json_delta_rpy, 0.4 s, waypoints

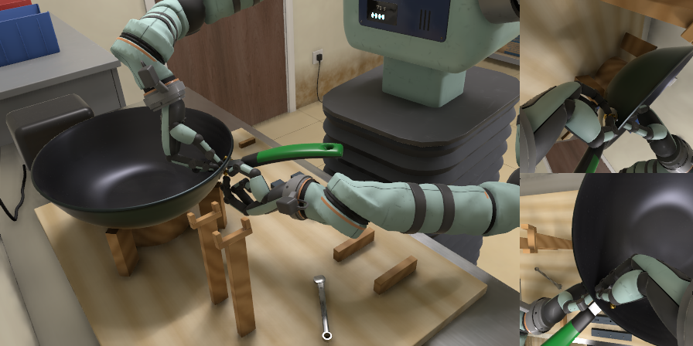R 508 -30 1017, -41 78 -46, 44 -27 -86, 0, tips 11 35 104, 17 40 105, 3 39 104. L 495 -19 1000, 16 -88 45, -19 42 89, 0, tips 14 -29 91, 17 -45 92, 6 -38 53. Base. Camera 831 484 1397, -52 -65 -56, -75 66 -7

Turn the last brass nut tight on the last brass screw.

{"right": {"position": {"x": -1.4, "y": 2.6, "z": -1.6}, "rotation": {"roll": 0.0, "pitch": 0.0, "yaw": 0.1}, "thumb": {"thumb_x": 2.1, "thumb_y": 6.5, "thumb_z": -2.0}, "index": {"index_x": -0.5, "index_y": -3.3, "index_z": -1.3}, "middle": {"middle_x": 0.2, "middle_y": -0.5, "middle_z": -0.1}}, "left": {"position": {"x": 0.6, "y": 0.1, "z": 1.0}, "rotation": {"roll": -0.9, "pitch": 1.1, "yaw": -0.5}, "grip": 0.04, "thumb": {"thumb_x": 0.7, "thumb_y": 3.1, "thumb_z": -0.1}, "index": {"index_x": -1.6, "index_y": -3.3, "index_z": -0.2}, "middle": {"middle_x": 0.0, "middle_y": 1.2, "middle_z": 0.2}}}
